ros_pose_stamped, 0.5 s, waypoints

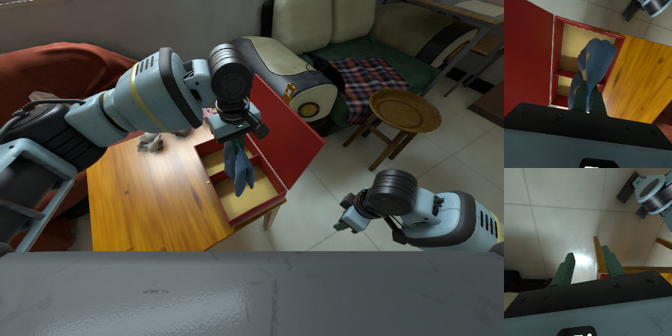R 344 -279 696, 0 1 -100, -71 70 1, 50. L 500 39 847, 1 0 -100, -49 87 0, 7. Base. Head 0 58. Camera 207 0 1217, 53 0 -85, 0 -100 0
right_pose: {position: {x: 0.3442, y: -0.2791, z: 0.6962}, orientation: {x: -0.384, y: 0.923, z: 0.006, w: 0.002}}
right_gripper: {position: 0.0500}
left_pose: {position: {x: 0.5004, y: 0.0388, z: 0.8471}, orientation: {x: -0.255, y: 0.967, z: -0.001, w: 0.003}}
left_gripper: {position: 0.0069}
base: {forward: 0.0000, left: 0.0000, turn_left: 0.000}
head: {pan: -0.001, tilt: 1.014}

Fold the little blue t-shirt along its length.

right_pose: {position: {x: 0.3441, y: -0.2782, z: 0.6962}, orientation: {x: -0.384, y: 0.923, z: 0.006, w: 0.002}}
left_pose: {position: {x: 0.5000, y: 0.0387, z: 0.8470}, orientation: {x: -0.255, y: 0.967, z: -0.001, w: 0.003}}
left_gripper: {position: 0.0072}
base: {forward: 0.0000, left: -0.0002, turn_left: -0.001}
